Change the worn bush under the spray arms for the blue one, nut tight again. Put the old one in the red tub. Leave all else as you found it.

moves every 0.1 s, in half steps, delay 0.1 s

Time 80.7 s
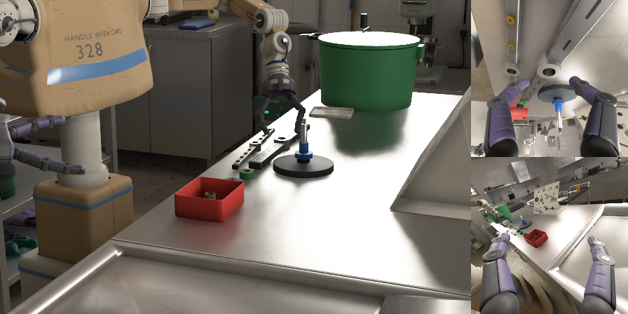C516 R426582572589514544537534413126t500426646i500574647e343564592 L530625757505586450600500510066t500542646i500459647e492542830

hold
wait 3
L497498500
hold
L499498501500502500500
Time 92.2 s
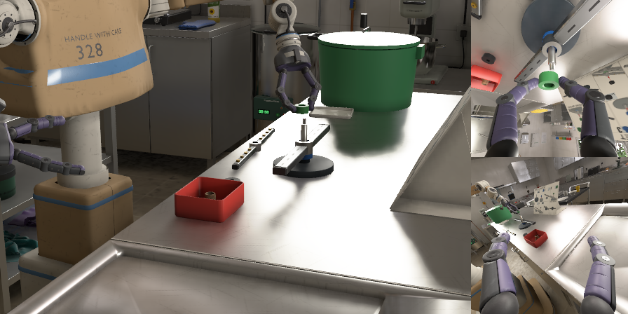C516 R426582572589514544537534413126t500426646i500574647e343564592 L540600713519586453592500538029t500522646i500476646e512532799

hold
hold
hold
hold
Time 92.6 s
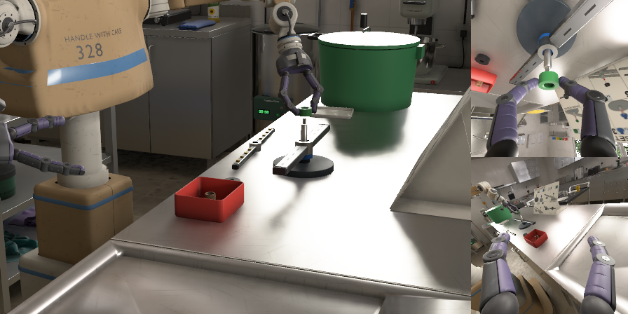C516 R426582572589514544537534413126t500426646i500574647e343564592 L541601714521586453592499539029t500522646i500476646e512532799

L497512503
L497526503
L497536503e503512494
L499538501
L500544503
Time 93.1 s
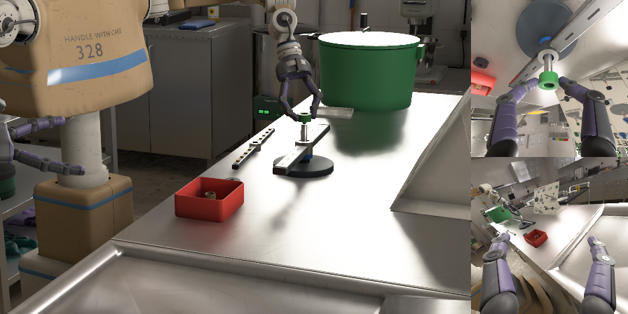C516 R426582572589514544537534413126t500426646i500574647e343564592 L541605713521586453592500539029t500522646i500476646e512534798

L499548504
L499542504t500492498i500512497
L499530504t500491497i500515495
L499514504t500489496i500517494
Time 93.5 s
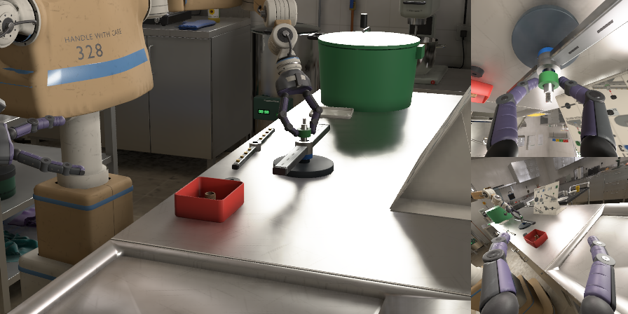C516 R426582572589514544537534413126t500426646i500574647e343564592 L541615713520586453592500539029t500522646i500476646e513539798

L499504504t500491497i500515495
Lt500494498i500510497
Lt500492497i500513496
Lt500493498i500511497
L499498504t500498499i500504499
Lt500501500i500499500
L499496504t500503500i500497500
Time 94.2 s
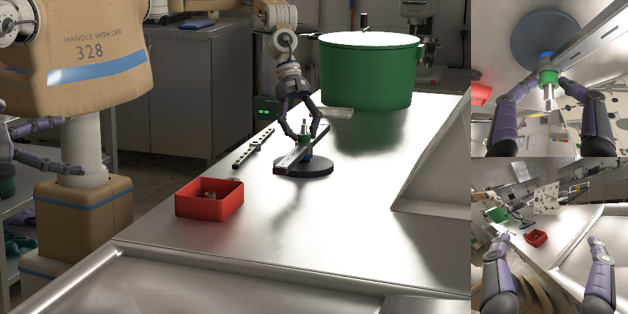C516 R426583572589514544537534414126t500426646i500574647e343564592 L541617713521586453592500539030t500522646i500476646e513540798

L499492504t500505500i500495500
L497470503t500513500i500488500
L494454509500504500500t500511500i500492500
L476466533500510500500
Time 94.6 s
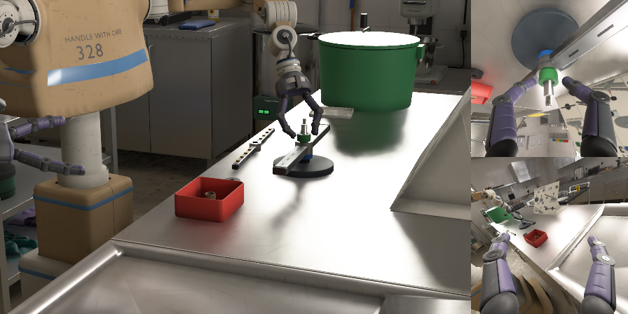C516 R426582572589514544537534414126t500426646i500574647e343564592 L540612714520586453592499539051t500534646i500466646e512538799

L457494564501516501500t500502500
L443520584501520501500
L439532589501520501500
L438538590501520501500
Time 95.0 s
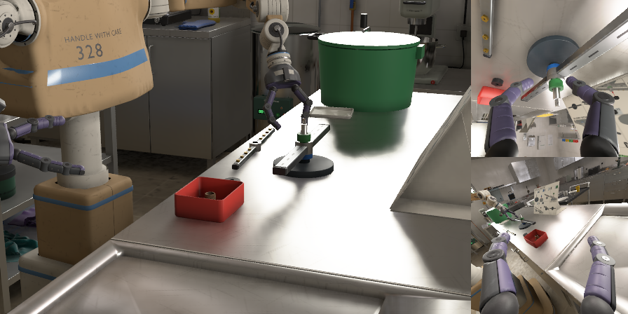C516 R426582572589514544537534414126t500426646i500574647e343564592 L532613726515586452596499529054t500536646i500465646e508538809

L438538590501518501500
L439538589501518501500
L440538584501518501500
L447532574501516501500
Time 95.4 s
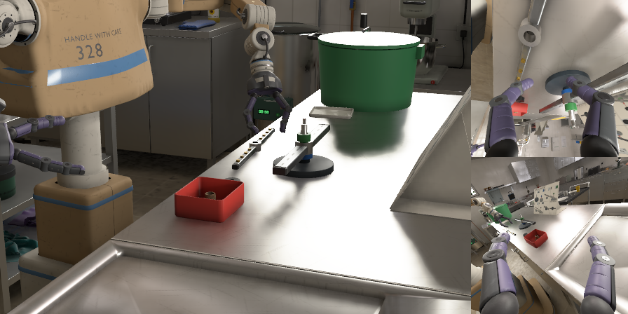C516 R426582572589514544537534414126t500426646i500574647e343564592 L518622746508587451599499515054t500536646i500465646e493543829

L460524559501512501500
L476514536501508501500
hold
hold
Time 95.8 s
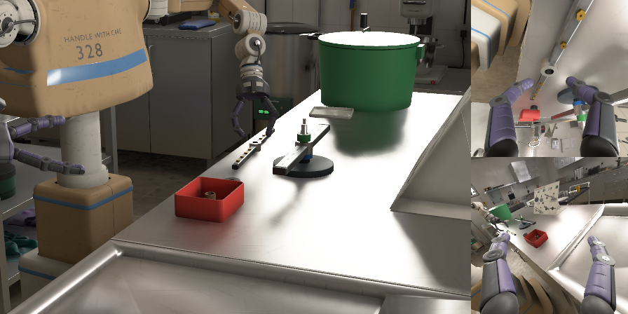C516 R426582572589514544537534413126t500426646i500574647e343564592 L512626754504587451600500508054t500536646i500465646e487543834

hold
hold
hold
L499516501500492500500t500495500i500505500
L499534501500486500500
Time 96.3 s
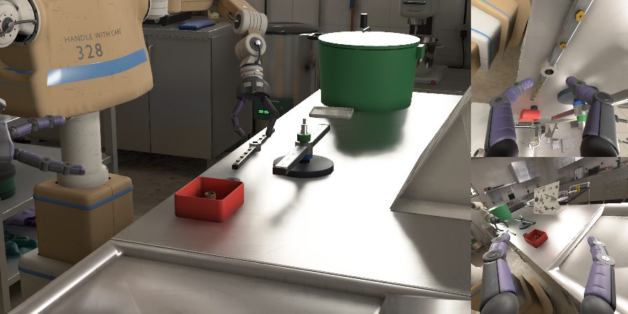C516 R426582572589514544537534413126t500426646i500574647e343564592 L512626754505587451600500509053t500535646i500465646e487543834

L499538501500486500500t500495500
L499530501500490500500t500495500i500505500
L499516501t500495500
L497506503t500496500i500504500
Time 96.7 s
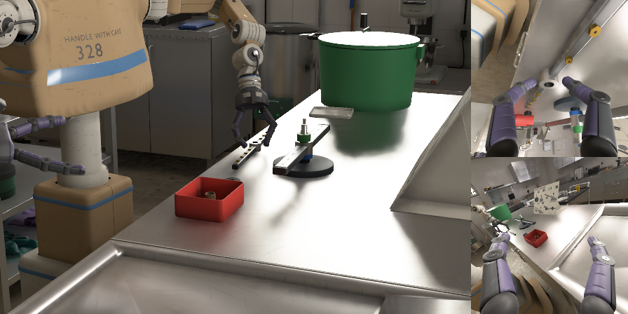C516 R426582572589514544537534413126t500426646i500574647e343564592 L512634754508587452598500517039t500528646i500472646e489545833

Lt500496500i500504500
Lt500496500i500504500
Lt500496500i500504500
Lt500496500i500504500
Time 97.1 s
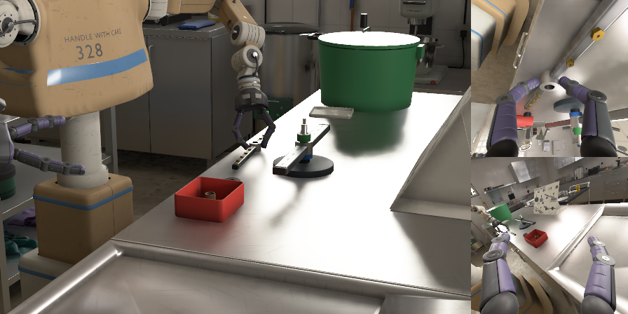C516 R426582572589514544537534413126t500426646i500574647e343564592 L512634754508587452598500517030t500523646i500476646e489545833

Lt500501500i500501500
Lt500492497i500512496
Lt500483493i500525490
Lt500476490i500533485
Li500532485
Li500532485
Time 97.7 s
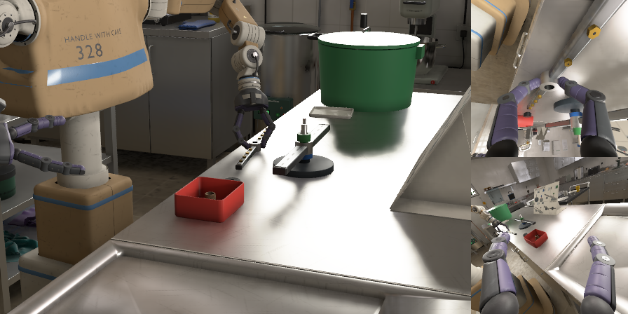C516 R426582572589514544537534413126t500426646i500574647e343564592 L512634754508587452598500517025t500521645i500479646e489545833

hold
L499496499
hold
hold
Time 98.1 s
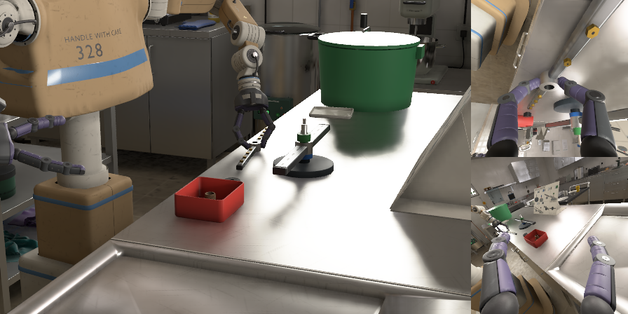C516 R426582572589514544537534413126t500426646i500574647e343564592 L512634754508587452598500517025t500521645i500479646e489545833

hold
L501474499
L506450491
L521434473
L535432453500502500500e542482465
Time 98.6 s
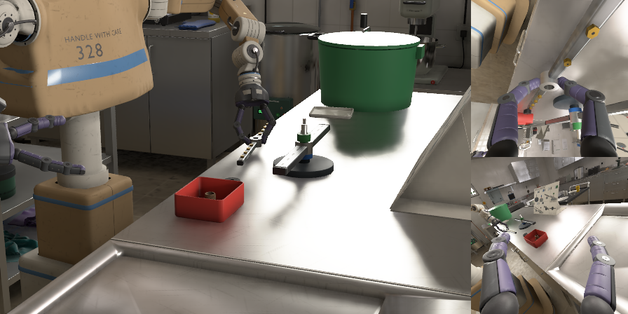C516 R426582572589514544537534413126t500426646i500574647e343564592 L513629753509587452598500517025t500520645i500479646e489544833

L546432436500504500500e556476451
L549434430500504500500e557470441
L549438430500504500500e556476437
L549436433e549472436
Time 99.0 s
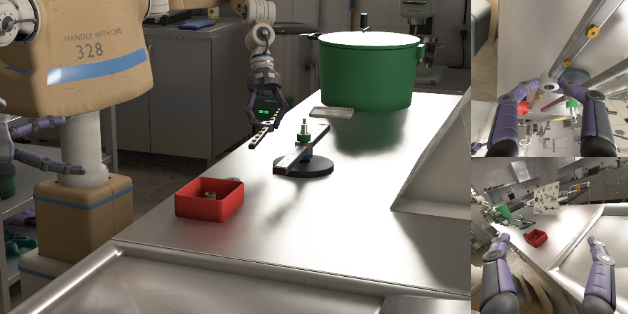C516 R427582572589514544537534413126t500426646i500574647e343564592 L521616741507587452599500515025t500520645i500479646e498540824

L547436431500504500500
L549436430
L550442429499502499500
L551450430500502497500
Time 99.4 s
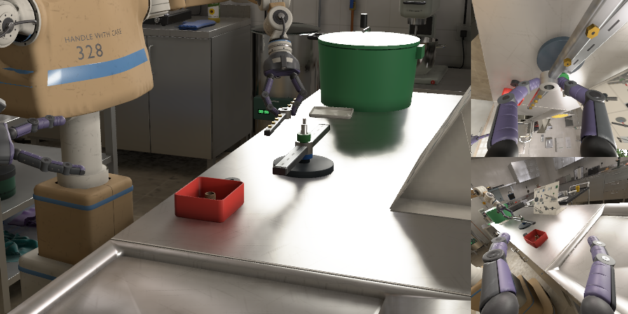C516 R426582572589514544537534413126t500426646i500574647e343564592 L531604726506588452599500513025t500520645i500479646e507534810

L540478444500504497500
L528504463499504499500
L514512483
hold
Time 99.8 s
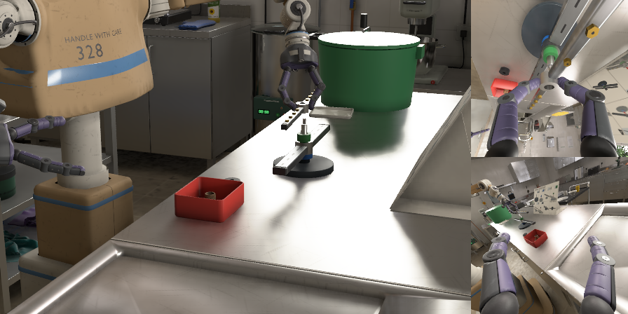C516 R426583571589514544537534413126t500426646i500574647e343564592 L540600713505587452599500510025t500520645i500479646e513531796

hold
hold
L500510503500502500500
L500524503500504500500
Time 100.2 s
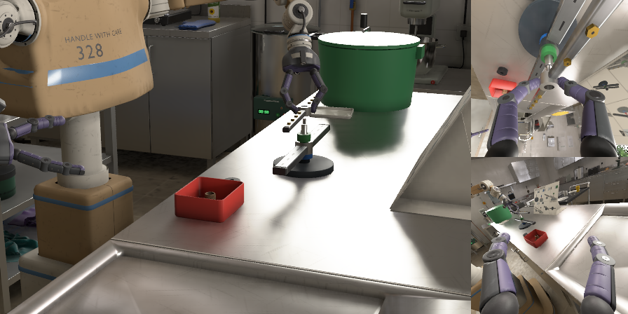C516 R426582572589514544537534414126t500426646i500574647e343564592 L541600713505587452599500510025t500520645i500479646e513531796

L499532504500506500500
L499532504
L499526504
L499522504
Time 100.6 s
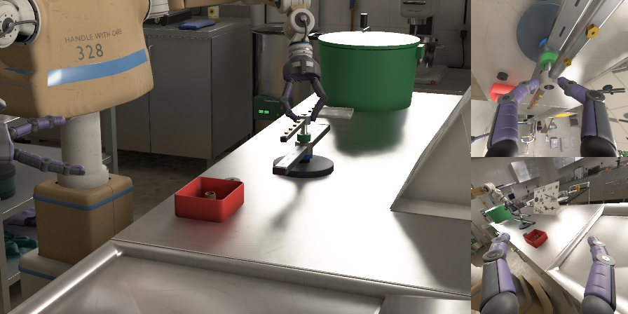C516 R426582572589514544537534413126t500426646i500574647e343564592 L541606713504587452600500507025t500520645i500479646e513534795

L499520504
L499520501
L499512501500502500500
L499502504
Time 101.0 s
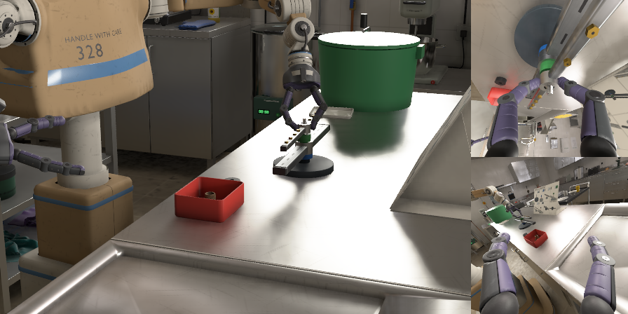C516 R426582572589514544537534413126t500426646i500574647e343564592 L541612713504587452600500507025t500520645i500479646e514537795

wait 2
Lt500489496i500517494
Lt500501500i500501500
L500498503t500502500i500498500
L500492503t500504500i500496500
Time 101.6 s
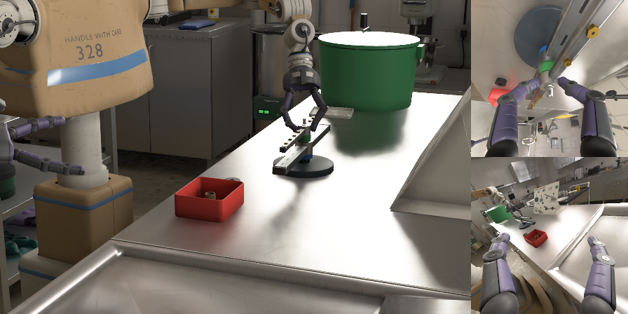C516 R426582572589514544537534413126t500426646i500574647e343564592 L541612713503588452600500506029t500523645i500477646e514537795

L499472501500498500500t500510500i500490500e500480497
L497450503501494501500t500515500i500484500
L494442500506484506500i500488500
L490446493510474507500
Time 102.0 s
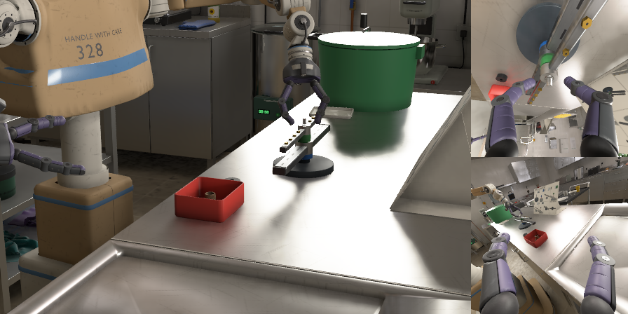C516 R426582572589514544537534413126t500426646i500574647e343564592 L541605713504588453600500509053t500535645i500466646e513534795

L479460482513466510500t500502501
L466474472514464511500
L451490461514466511500
L440500450516464510500
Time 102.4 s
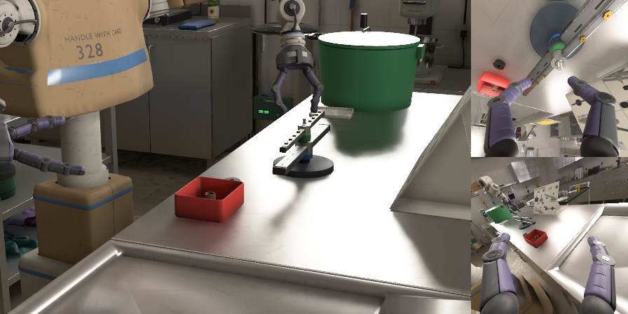C516 R426582572589514544537534413126t500426646i500574647e343564592 L536599709508592462594505533060t500539646i500462646e514528788

L428514442513466510500
L423524436513466510500e496492395
L424528437513466510500e487486393
L427528440513466510500e477486389
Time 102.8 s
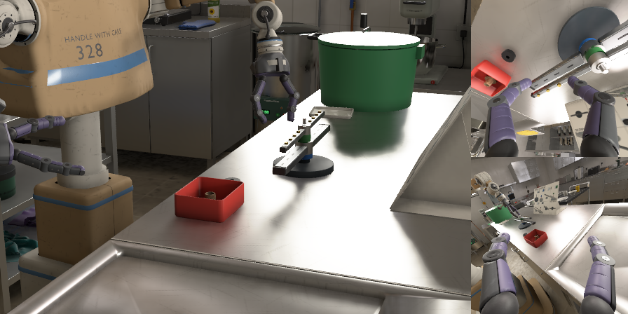C516 R426583572589514544537534413126t500426646i500574647e343564592 L521603696509596474583507555060t500539646i500462646e514526770

L423532439513466510500e469492386
L423538439513466510500e462504387
L430542443511464511500e456516393
L439546451511464511500e452518403
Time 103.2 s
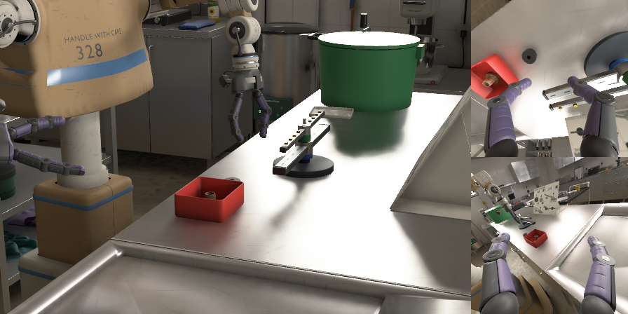C516 R426583572589514544537534413126t500426646i500574647e343564592 L506610684508599485567506574060t500539646i500462646e508524748

L456546462513464510500
L467548474513466510500
L480550486511468508500
L491546494509472508500
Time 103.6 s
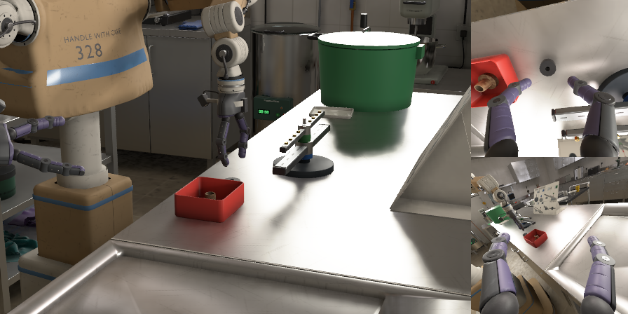C516 R426583571589514543537534413126t500426646i500574647e343564592 L497620676503600497546502589060t500539646i500462646e499530731

L496530501504482504500
L497508503501494501500
hold
hold
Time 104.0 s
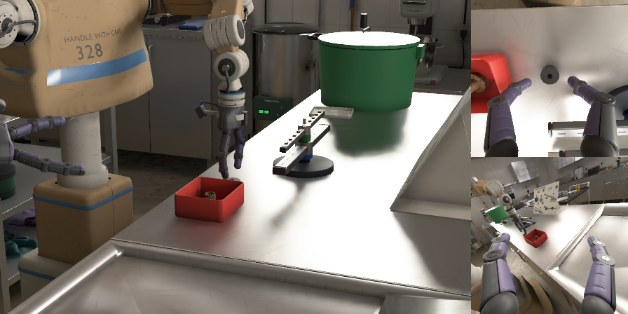C516 R426582572589514544537534413126t500426646i500574647e343564592 L496626676500600500536500593060t500539646i500462646e496536726

L500498503
hold
L499508504t500495500i500505501
L499526504
L499536504t500495499i500505500
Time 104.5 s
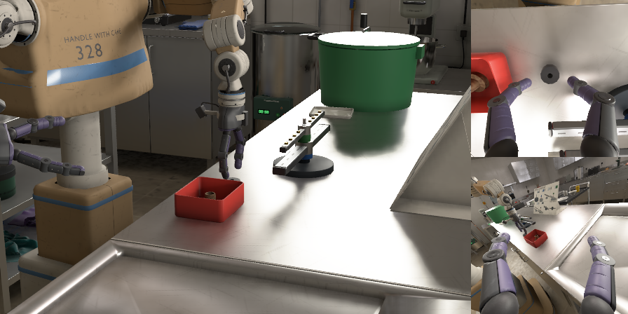C516 R426583571589514544537534414126t500426646i500574647e343564592 L497626676500600500536500593058t500537646i500463646e496536726

L499534504t500494500i500505500
L499522504t500495500i500505500
L499510504t500495500i500505500
Lt500495500i500505500
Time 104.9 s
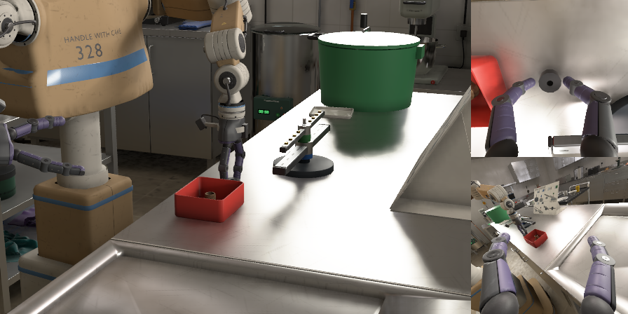C516 R426583571589514544537534413126t500426646i500574647e343564592 L497633676500600500536500593044t500530646i500469647e495541725

Lt500495500i500505500
Lt500495500i500505500
Lt500498500i500505500
Lt500493498i500511497
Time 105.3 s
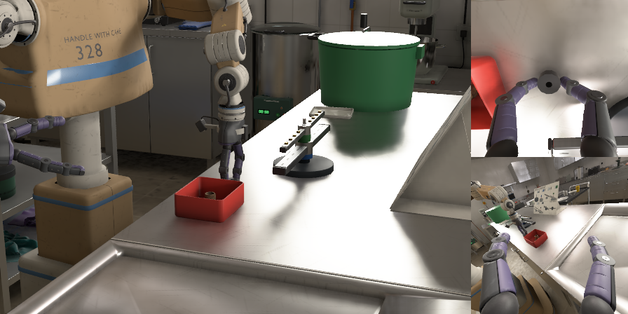C516 R426583572589514544537534414126t500426646i500574647e343564592 L497634676500600500536500593033t500525646i500475647e495541725

Lt500484494i500523491
Lt500478491i500532486
Li500530487
Lt500478491i500531486
L497498506
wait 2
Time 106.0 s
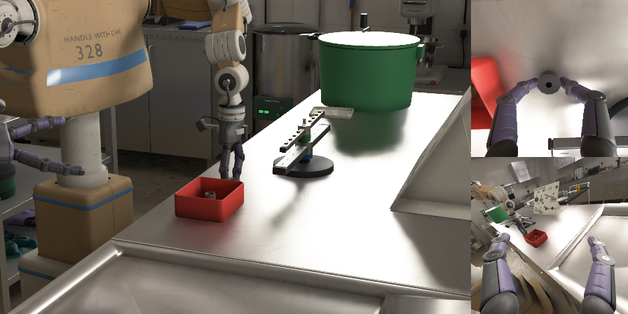C516 R426583571589514544537534413126t500426646i500574647e343564592 L497634676500600500536500593030t500523645i500476646e495541725

L499496504
hold
L499494504
L502476507500494500500
L509454511500486500500
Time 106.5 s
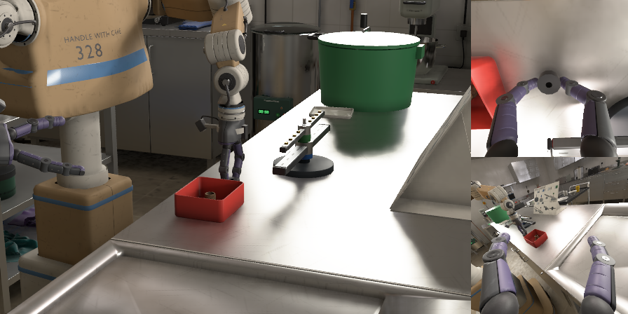C516 R426583571589514544537534414126t500426646i500574647e343564592 L496633676500600500536500593030t500523645i500476646e496541725

L527440527500478500500e522456524
L547436546500472500500e530448541
L562438557500468500500e532448550
L567440563500464500500e528450552
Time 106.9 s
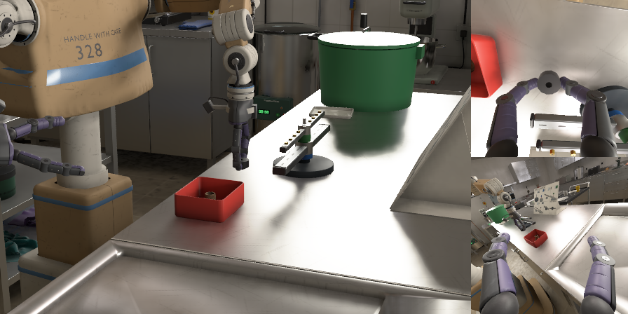C516 R426582572589514544537534413126t500426646i500574647e343564592 L505620683501600500517500598030t500523645i500476646e502530734

L569442564501462501500e522454552
L569440561500464500500e518458548
L567444563500464500500e512458545
L569442564500464500500e509462542
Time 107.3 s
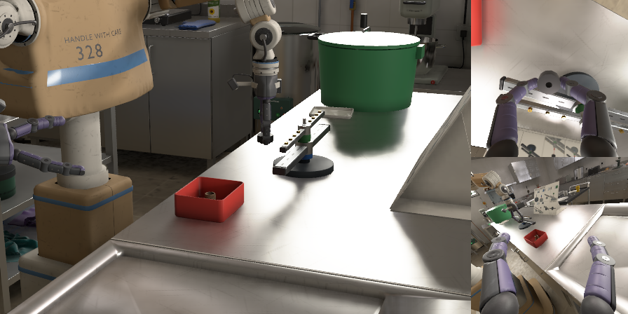C516 R426582572589514544537534414126t500426646i500574647e343564592 L520609695500600500491500600030t500523645i500476646e507521746

L569444564501466501500e505468538
L570446563500466500500e503474531
L564458557500466500500e499478521
L557472553500464500500e500486514
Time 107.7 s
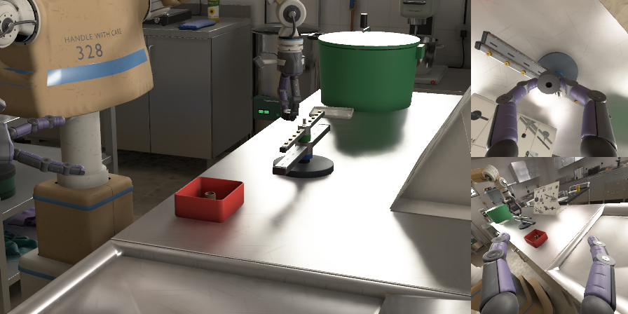C516 R426582572589514544537534414126t500426646i500574647e343564592 L534599707500600499467500594030t500523645i500476646e508515754

L542496540501466499500
L524514527501468499500
L510516515501480499500
L502506507500492500500
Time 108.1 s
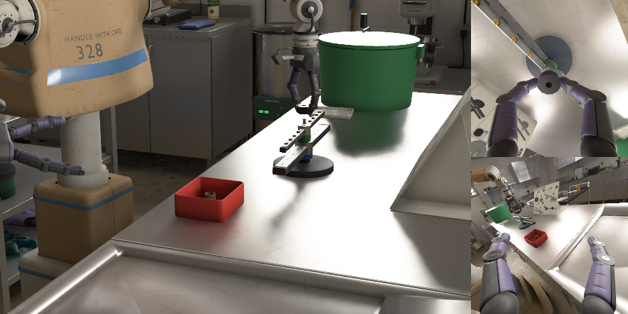C516 R426583572589514544537534414126t500426646i500574647e343564592 L540600713500600500449500586030t500523645i500476646e509516756

hold
hold
L499508504
L500516503
L499522501
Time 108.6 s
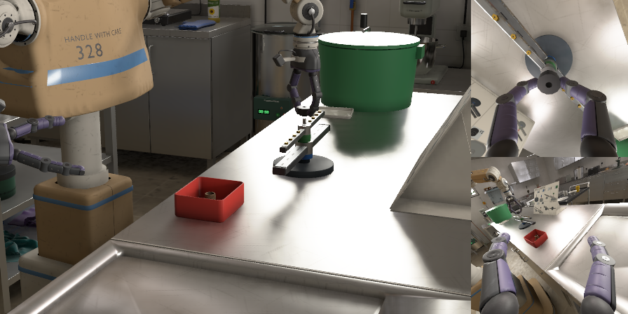C516 R426582572589514544537534413126t500426646i500574647e343564592 L540601713500600500448500585030t500523645i500476646e509517756

L497520503
L497512503
L499502504
hold
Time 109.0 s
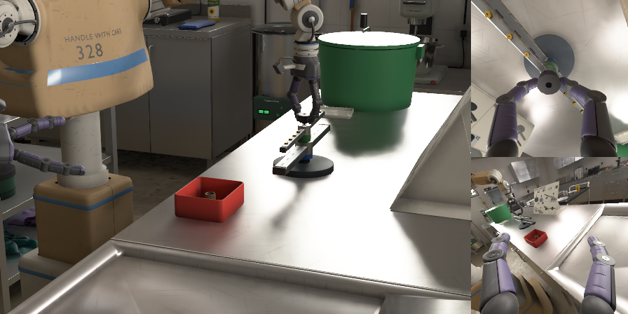C516 R426583572589514544537534414126t500426646i500574647e343564592 L540605713500600500448500585030t500523645i500476646e510519756

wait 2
L499498504500506500500
L500498503500544500500
L500498503500584500500
L497498503500608500500
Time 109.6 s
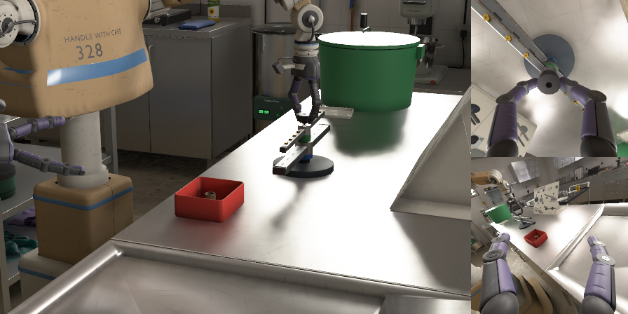C516 R426582572589514544537534414126t500426646i500574647e343564592 L541605713500600500465500594030t500523645i500476646e510518756

L497498503500614500500e496496493
L497498503500614500500
L497498503500614500500e498504493
L497498503500612500500
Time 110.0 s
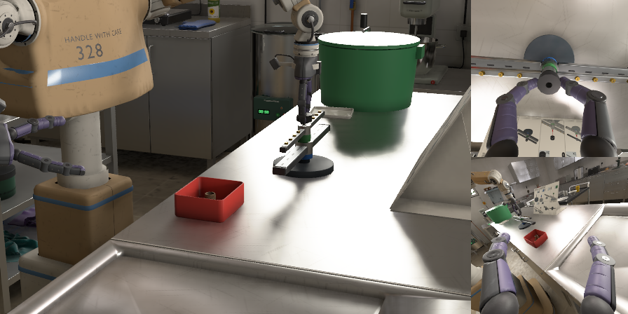C516 R427583572589514544537534413126t500426646i500574647e343564592 L541605713500600500534500594030t500523645i500476646e509517755

L497500503500614500500e500504494
L497498503500612500500
L496498504500614500500e501506496
L496498504500612500500e501510496
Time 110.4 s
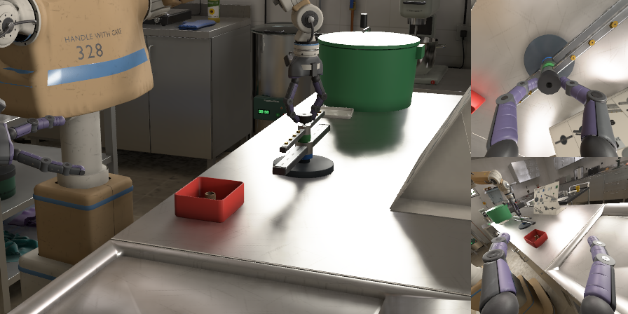C516 R426582572589514544537534414126t500426646i500574647e343564592 L541605712500600500591500542030t500523645i500476646e509516755

L496500504500612500500
L496498504500612500500e500506494
L497498506500612500500
L497500506500614500500e500504494
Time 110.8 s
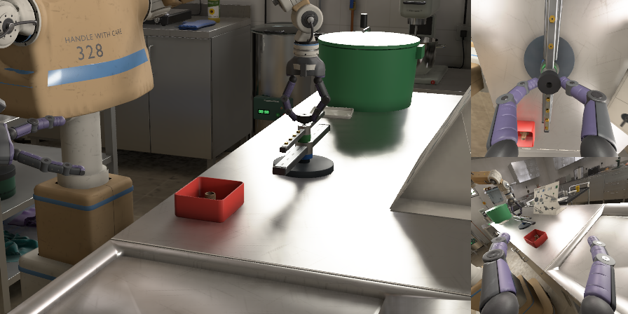C516 R426582572589514544537534413126t500426646i500574647e343564592 L541605712500600500590500456030t500523645i500476646e509517755

L497498506500614500500e498502493
L497498506500614500500e500506494
L497500506500614500500e500504494
L497500506500614500500e500504494
